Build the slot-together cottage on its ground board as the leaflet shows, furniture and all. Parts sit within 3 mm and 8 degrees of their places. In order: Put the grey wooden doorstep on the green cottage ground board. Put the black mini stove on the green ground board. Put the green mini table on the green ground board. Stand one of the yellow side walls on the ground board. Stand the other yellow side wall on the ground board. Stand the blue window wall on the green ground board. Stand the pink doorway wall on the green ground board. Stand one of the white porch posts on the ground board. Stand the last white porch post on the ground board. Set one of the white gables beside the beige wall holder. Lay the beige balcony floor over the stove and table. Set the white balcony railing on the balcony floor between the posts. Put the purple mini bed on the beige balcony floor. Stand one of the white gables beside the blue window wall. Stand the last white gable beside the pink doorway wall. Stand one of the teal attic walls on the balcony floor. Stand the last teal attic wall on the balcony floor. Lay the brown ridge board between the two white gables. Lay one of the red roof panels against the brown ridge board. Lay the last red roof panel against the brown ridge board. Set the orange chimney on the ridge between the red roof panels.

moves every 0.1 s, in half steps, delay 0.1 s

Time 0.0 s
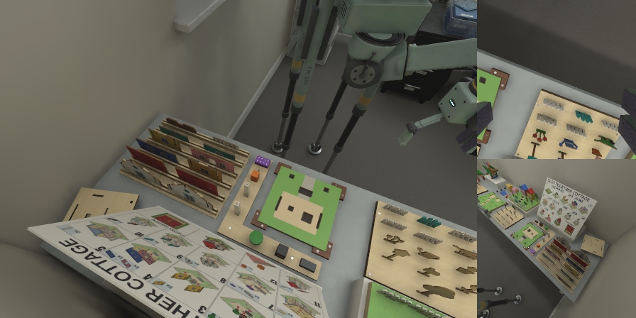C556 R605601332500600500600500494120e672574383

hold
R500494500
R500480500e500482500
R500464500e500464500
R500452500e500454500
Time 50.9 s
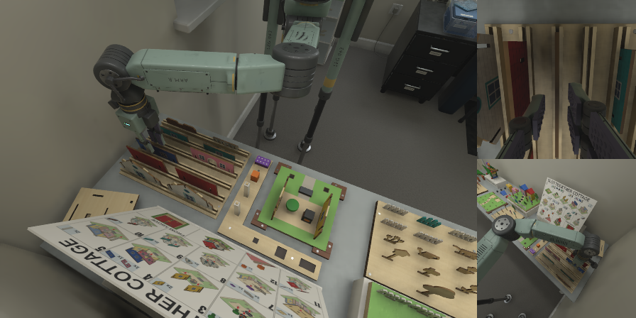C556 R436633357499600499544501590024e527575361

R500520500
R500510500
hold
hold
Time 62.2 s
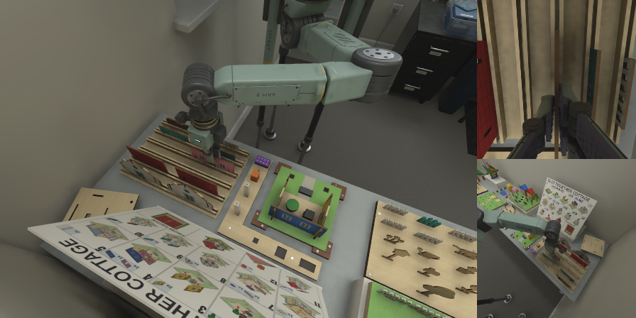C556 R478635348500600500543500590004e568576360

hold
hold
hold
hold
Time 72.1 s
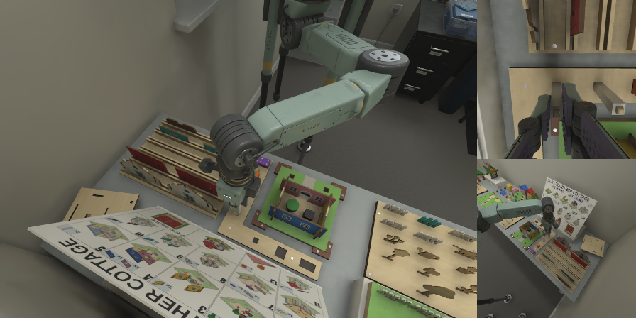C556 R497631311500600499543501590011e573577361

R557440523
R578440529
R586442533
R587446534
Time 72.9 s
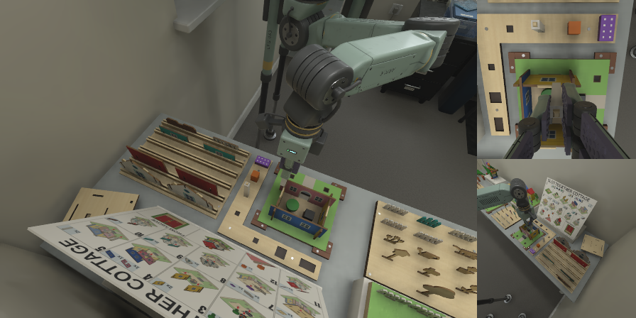C556 R531611324499600499543501590011e602568378

R603528525
R599546517
R594556511
R580562507
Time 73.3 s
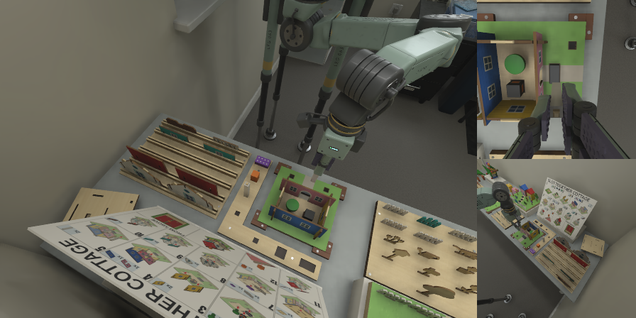C556 R552619328499600499543501590011e616574390

R564558502
R540548501
R516534500
R503518500
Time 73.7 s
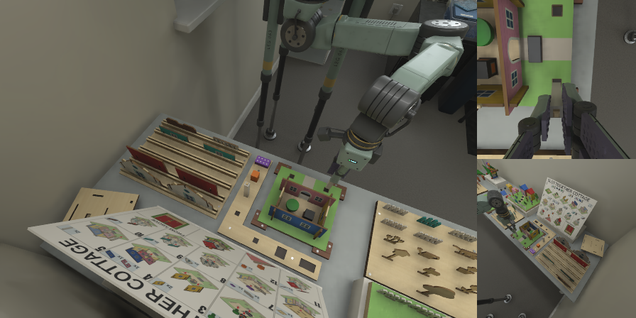C556 R561629328499600500543501590011e622580395

hold
hold
hold
R497504500
R497508500502502499500
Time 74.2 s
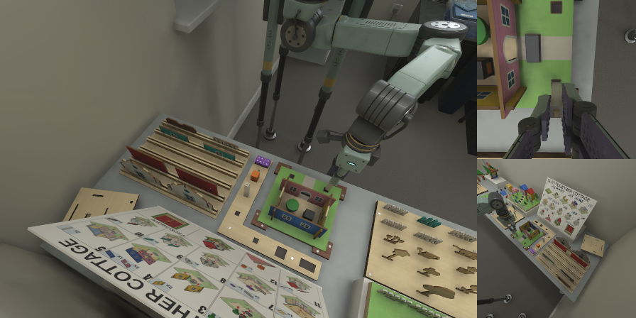C556 R561630328500600500543501590011e622580395

R497510500
R499508498
R500508500
R500508500
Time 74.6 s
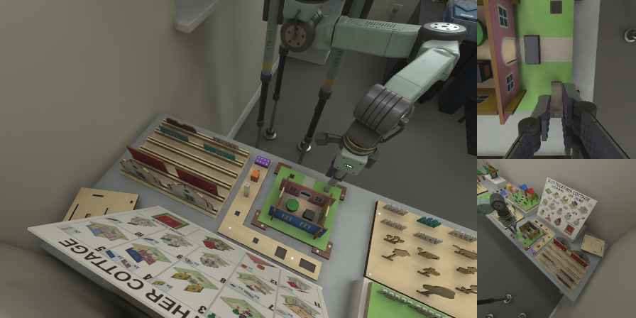C556 R561632328500600500544500590011e621581394

R500508500
R500508500
R500510500
R500510500
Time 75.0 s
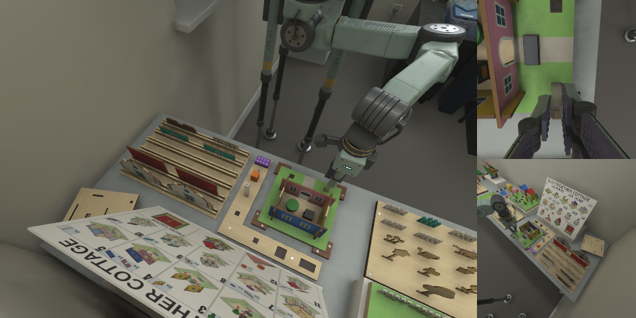C556 R561634328500600500544500590011e622582394

hold
hold
R500504500500500500517
hold
hold
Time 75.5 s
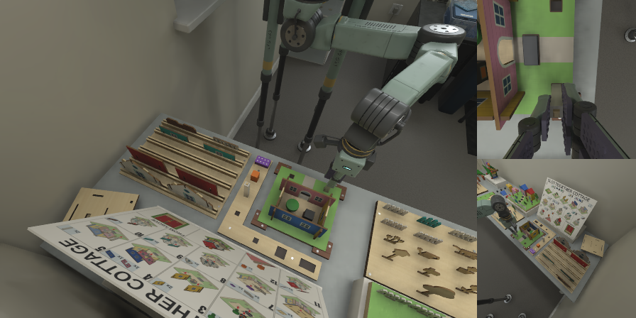C556 R561634328500600500544500590014e622582394

hold
hold
hold
R500490500
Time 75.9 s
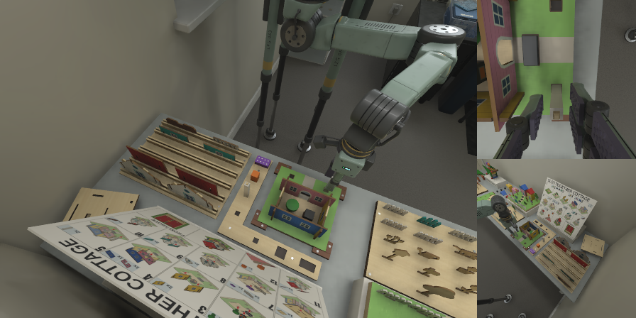C556 R561635328500600500544500590028e622582394

R500474500
R500460500
R497450500
R479452499
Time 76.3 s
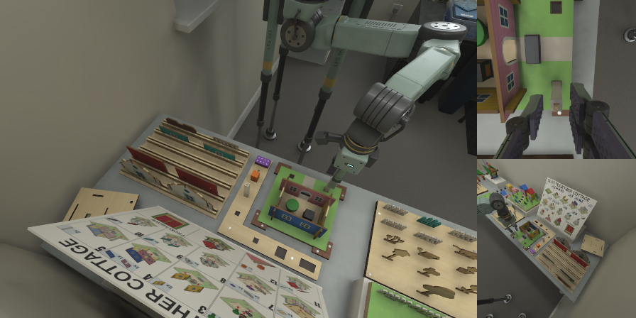C556 R561629328500600500544500590028e621579394

R449458498
R419472496
R401486496
R395496495
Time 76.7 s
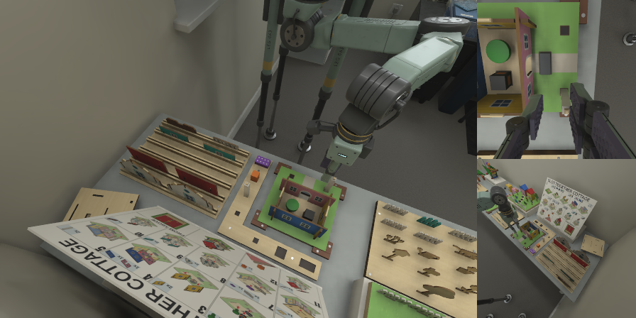C556 R548621328500600500544500590028e613574386

R394500491
R396500489
R393500492
R394500494
